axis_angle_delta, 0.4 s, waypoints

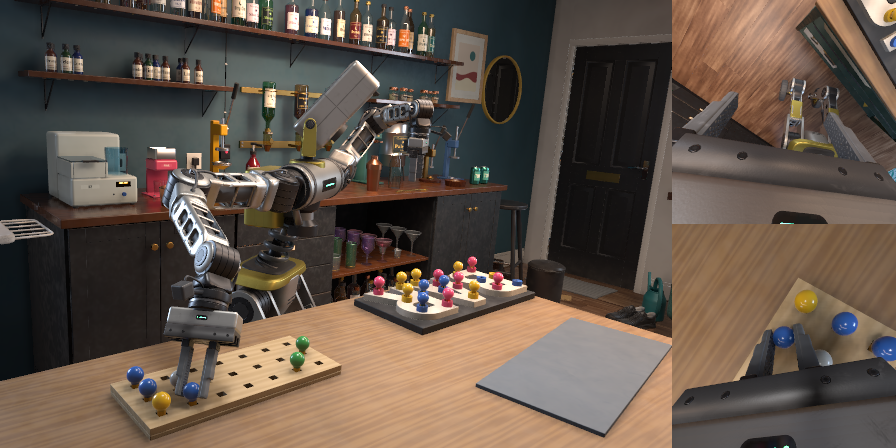R 185 -826 42, 13 -56 -82, -97 -22 0, 25. L 314 254 284, 0 0 -100, 0 -100 0, 110. Base. Camera 619 -1512 473, -30 93 -20, 95 31 6

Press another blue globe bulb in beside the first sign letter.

right position: 0.1 0.0 0.8; gripper: 1.6
